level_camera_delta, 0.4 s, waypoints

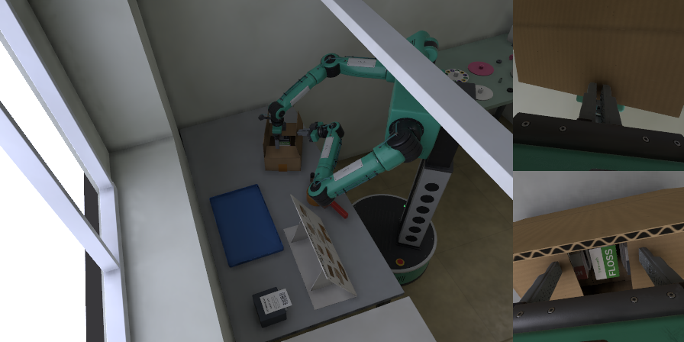R -5 1519 1557, 0 100 0, 13 0 99, 110. L 113 1441 1517, -81 39 44, -48 0 -88, 7. Base. Camera 1635, -6 75 66, 100 8 0

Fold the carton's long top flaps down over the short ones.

R500502500500500500499 L460530500501501500502 B500500500
